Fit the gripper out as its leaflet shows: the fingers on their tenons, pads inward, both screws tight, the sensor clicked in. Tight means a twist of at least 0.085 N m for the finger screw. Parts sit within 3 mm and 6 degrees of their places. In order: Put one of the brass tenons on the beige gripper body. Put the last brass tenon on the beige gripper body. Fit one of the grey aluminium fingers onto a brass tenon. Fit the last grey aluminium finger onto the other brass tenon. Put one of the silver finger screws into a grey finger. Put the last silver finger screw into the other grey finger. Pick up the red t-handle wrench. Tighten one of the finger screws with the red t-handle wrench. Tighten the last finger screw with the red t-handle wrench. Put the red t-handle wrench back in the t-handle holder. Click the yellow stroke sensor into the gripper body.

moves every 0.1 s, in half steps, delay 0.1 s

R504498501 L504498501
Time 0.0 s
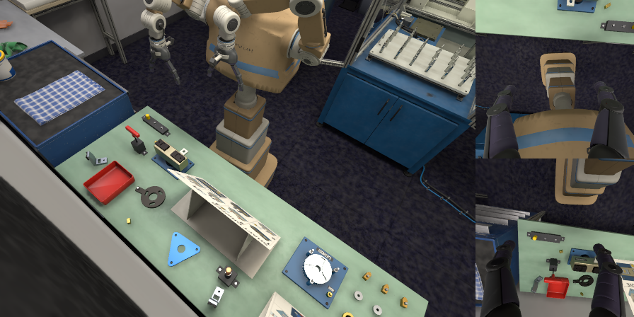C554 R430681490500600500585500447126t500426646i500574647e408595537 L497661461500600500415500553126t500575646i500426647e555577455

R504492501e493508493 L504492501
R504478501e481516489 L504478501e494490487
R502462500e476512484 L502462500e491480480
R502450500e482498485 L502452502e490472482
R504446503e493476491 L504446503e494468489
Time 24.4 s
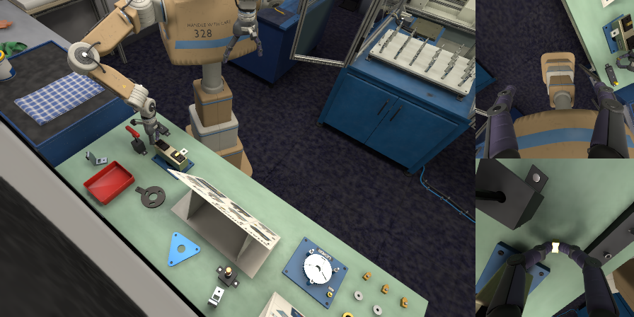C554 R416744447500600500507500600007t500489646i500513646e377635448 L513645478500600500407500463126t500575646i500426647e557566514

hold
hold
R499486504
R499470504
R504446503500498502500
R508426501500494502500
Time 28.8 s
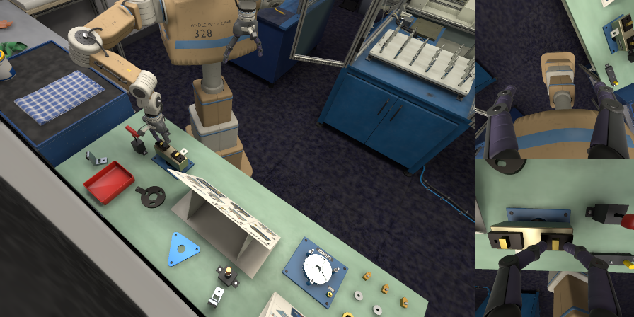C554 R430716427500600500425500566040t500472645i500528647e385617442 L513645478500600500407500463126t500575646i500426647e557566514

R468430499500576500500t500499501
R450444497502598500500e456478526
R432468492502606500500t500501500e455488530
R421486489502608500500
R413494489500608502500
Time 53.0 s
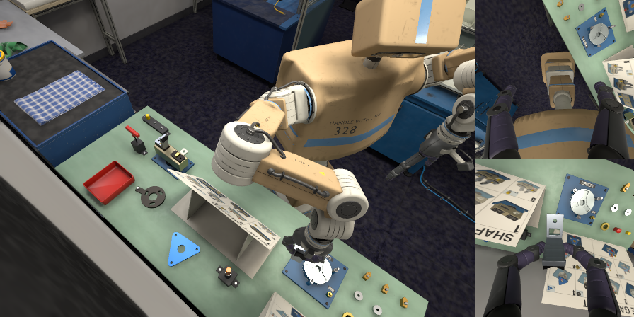C554 R556676306500600498591499457023t500479645i500519646e508590323 L633645353500600500407500463126t500575646i500426647e676566389

R514498528
hold
hold
hold
hold
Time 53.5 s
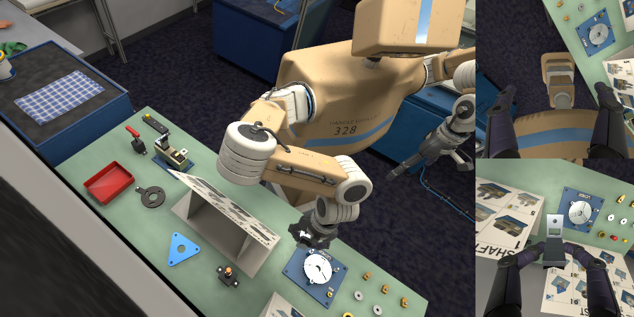C554 R558676309500600500590499457023t500479645i500519646e509589323 L632645353500600500407500463126t500575646i500426647e676566389

B495498494
B486495483
B476492470
B466489459
B457487448
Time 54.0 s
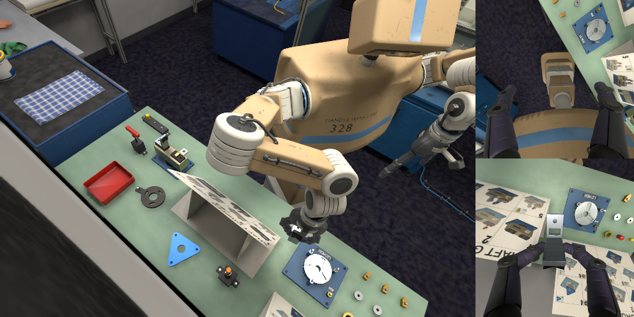C554 R547676318500600500588500452023t500479645i500519646e494589339 L624645357500600500405500469126t500575646i500426647e667566391

B450485439
B445484433
B439482426
B436482422
B435482422
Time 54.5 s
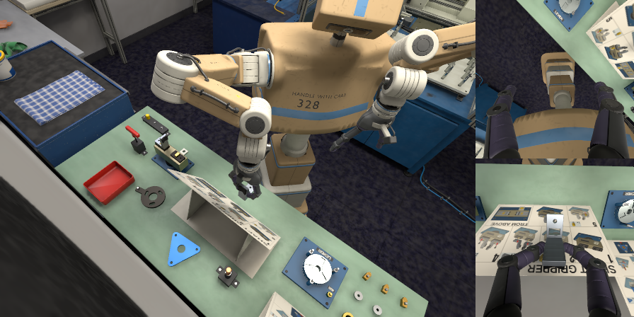C554 R507676358500600500573500432023t500479645i500519646e461589394 L591645377500600500400500493126t500575646i500426647e641566400

B437482424
B440482427
B444484433
B451486441
B459487450
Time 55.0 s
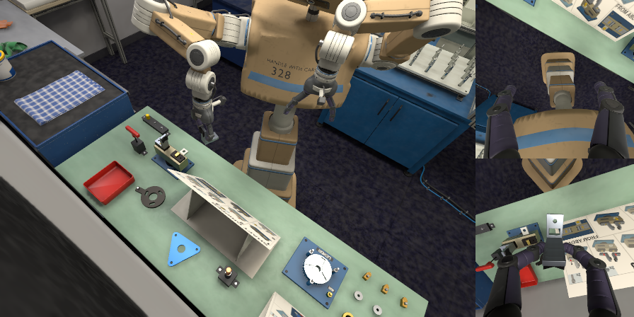C554 R477676414500600499552499415023t500479645i500519646e443589456 L563644409500600500402500520126t500575646i500426647e618566416

B468489460
B477492472
B487496485
hold
hold
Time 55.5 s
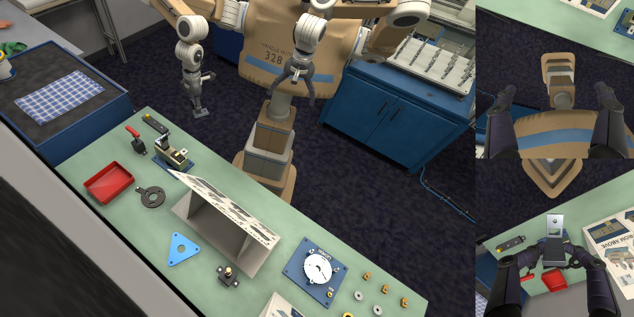C554 R469676438500600499542499409023t500479645i500519646e440589479 L554645424500600500405500531126t500575646i500426647e610566423

hold
hold
hold
hold
hold
